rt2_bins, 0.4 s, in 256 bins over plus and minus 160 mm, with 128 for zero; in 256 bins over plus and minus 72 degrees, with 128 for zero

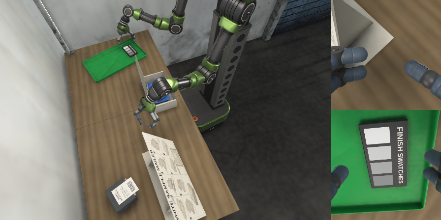R 503 -399 81, 0 3 -100, -99 -17 0, 92, tips 0 -55 146, 12 53 147, -12 54 146. L 668 381 176, 42 51 -75, 61 -77 -18, 40, tips 0 29 130, 12 -28 131, -12 -28 131. Base. Camera 742 870 1114, -19 -48 -86, -90 44 -5

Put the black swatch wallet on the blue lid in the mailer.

0 127 135 97 128 128 128 71 128 129 128 128 127 128 128 127 128 128 128 128 128 128 128 174 128 128 128 128 128 128 128 128 128 128 128 128
